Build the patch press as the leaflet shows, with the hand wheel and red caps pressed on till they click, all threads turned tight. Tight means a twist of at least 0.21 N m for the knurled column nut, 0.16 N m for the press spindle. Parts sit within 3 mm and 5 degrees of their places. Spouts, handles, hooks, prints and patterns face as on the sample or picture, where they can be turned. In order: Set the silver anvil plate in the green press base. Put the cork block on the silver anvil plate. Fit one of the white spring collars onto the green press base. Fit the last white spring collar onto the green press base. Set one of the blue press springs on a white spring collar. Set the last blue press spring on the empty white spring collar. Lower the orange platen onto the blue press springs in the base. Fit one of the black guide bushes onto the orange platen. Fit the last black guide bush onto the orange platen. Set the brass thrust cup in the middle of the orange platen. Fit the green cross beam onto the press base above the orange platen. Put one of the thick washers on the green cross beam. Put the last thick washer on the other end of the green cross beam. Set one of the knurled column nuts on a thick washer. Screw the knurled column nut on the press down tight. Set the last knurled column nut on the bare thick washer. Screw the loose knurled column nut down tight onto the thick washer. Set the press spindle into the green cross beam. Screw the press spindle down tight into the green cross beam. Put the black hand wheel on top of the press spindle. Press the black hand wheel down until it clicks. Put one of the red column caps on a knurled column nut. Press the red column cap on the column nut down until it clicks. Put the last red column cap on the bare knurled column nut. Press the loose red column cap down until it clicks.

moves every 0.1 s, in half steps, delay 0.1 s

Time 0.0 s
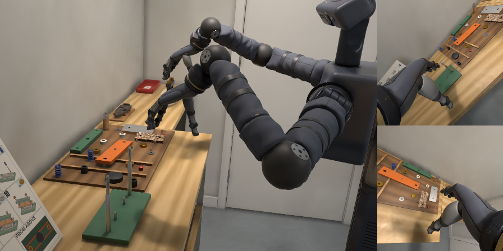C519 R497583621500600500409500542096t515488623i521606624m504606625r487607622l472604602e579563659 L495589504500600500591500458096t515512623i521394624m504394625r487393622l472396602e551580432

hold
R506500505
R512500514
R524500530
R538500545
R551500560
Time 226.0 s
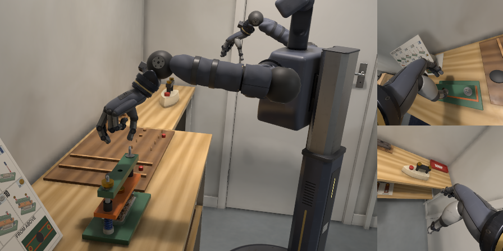C519 R562583762500600500424500565096t515488623i521606624m504606625r487607622l472604602e653570747 L458599509500600499595501531044t515483624i524424626m506423626r490459566l478461560e561556500

L502540609501520499500
L501546606500520500500
L501550603501520501500
L501552600503520500500
L501554600501520499500e452516503
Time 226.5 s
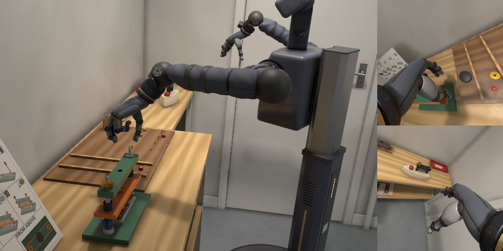C519 R562583762500600500424500565096t515488623i521606624m504606625r487607622l472604602e653570747 L459611538500600500599500512044t515483624i524424626m506423626r490459566l478461560e553557500

L501558598500518500500
L501562595501518501500
L503568589500518500500
L503572583500516500500
L501568565501512499500
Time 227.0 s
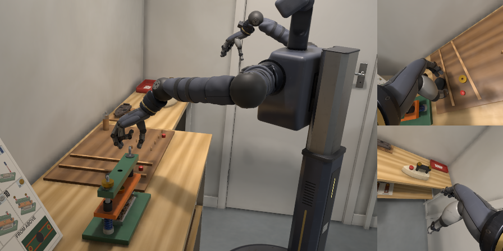C519 R562583762500600500424500565096t515488623i521606624m504606625r487607622l472604602e653570747 L459629562500600499600500496044t515483624i524424626m506423626r490459566l478461560e537561503

L500562545501508499500
L500546524501506501500
L502530510
L503514503
hold
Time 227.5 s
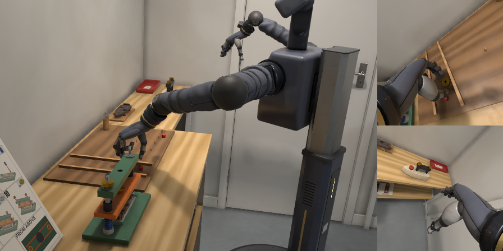C519 R562583762500600500424500565096t515488623i521606624m504606625r487607622l472604602e653570747 L459640569500600500600500491044t515483624i524424626m506423626r490459566l478461560e530564506

L500500500
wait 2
L496506502499500499500
L490512502
L492520500
L494524500
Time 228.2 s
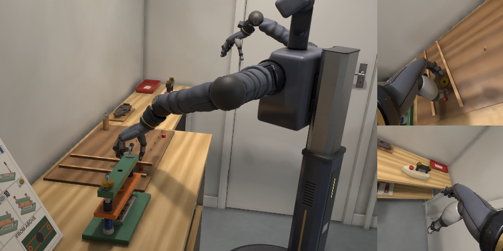C519 R562583762500600500424500565096t515488623i521606624m504606625r487607622l472604602e653570747 L458642569500600500600500491044t515483624i524424626m506423626r490459566l478461560e527564506

L499522501
L500516500
hold
L500502500
hold
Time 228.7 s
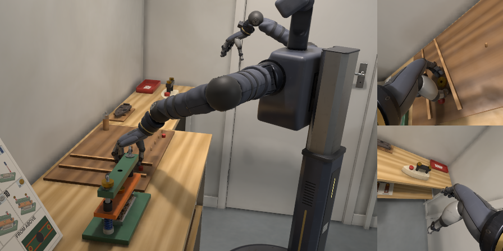C519 R562583762500600500424500565096t515488623i521606624m504606625r487607622l472604602e653570747 L458646570500600500600500491044t515483624i524424626m506423626r490459566l478461560e526565507

hold
Lt500497500i500503500m500503500
Lt500495500i500506500m500506500
hold
Lt500496500i500506500m500506500
Lt500496500i500506500m500506500
Lt500496500i500506500m500506500
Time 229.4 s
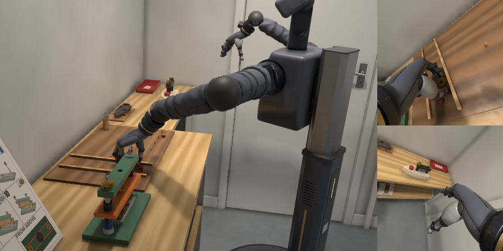C519 R562583762500600500424500565096t515488623i521606624m504606625r487607622l472604602e653570747 L458646570500600500600500491032t515478624i524431626m506430626r490459566l478461560e526565507

Lt500496500i500506500m500506500
Lt500496500i500506500m500506500
Lt500501500m500501500
Lt501492498i499504498m500503498r500500499l501499499
Lt501483495i499506497m500506496r500500497l501500497
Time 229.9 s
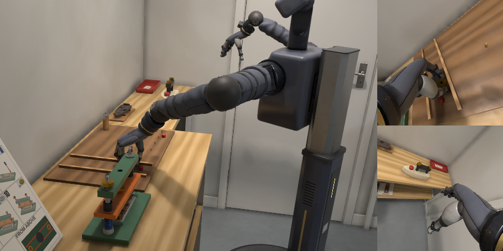C519 R562583762500600500424500565096t515488623i521606624m504606625r487607622l472604602e653570747 L458646570500600500600500491024t515476625i524438626m506436626r490459566l478461560e526565507

Lt502478494i499507497m500508496
Lt501484496i499506498m500507497r500500497l501500497
L500490500i499507498r500500497l501500497
L501478499500498500500r500500497e510502495
L502460489500490500500r500500497l500500498e522502490
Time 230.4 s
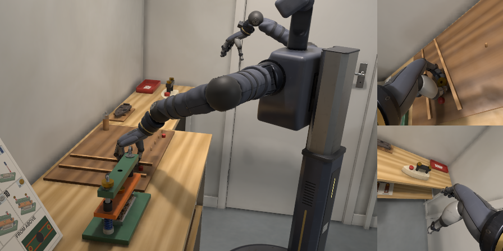C519 R562583762500600500424500565096t515488623i521606624m504606625r487607622l472604602e653570747 L458646570500600500600500491022t515474624i524438625m507436625r490460562l479461556e526565507

L503446476500480500500t501484496m499508497r500500497l500500498
L505442464500470500500i498508498l500500498
L505442459500466500500t501482495i498509497m499509497r500499497l500499498
L506450457499464499500t502480494i498510497m500510496
L506452457500462500500
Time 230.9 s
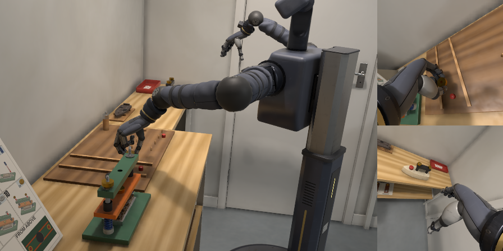C519 R562583762500600500424500565096t515488623i521606624m504606625r487607622l472604602e653570747 L459631561500600500599500515021t515473624i524438625m506436625r491459558l479460552e534563504

L506454457500462500500r499499499l500499499
L505456456500464500500
L505458456500464500500e511502497
L506460457499464499500t501480494r500498499l500499499e505508497
L506462457499464499500e504502498
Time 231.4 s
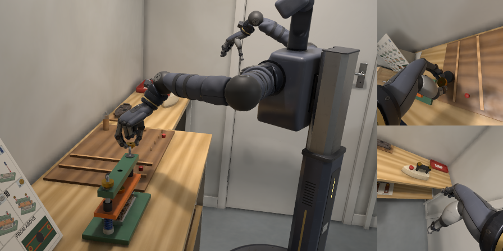C519 R562583762500600500424500565096t515488623i521606624m504606625r487607622l472604602e653570747 L460619550500600500588500548021t516473624i524438625m506436625r490458556l478459551e538563502

L505464456500464500500e501500501
L505464456500462500500
L505464459500462500500
L505468459500464500500
L505468456499464499500
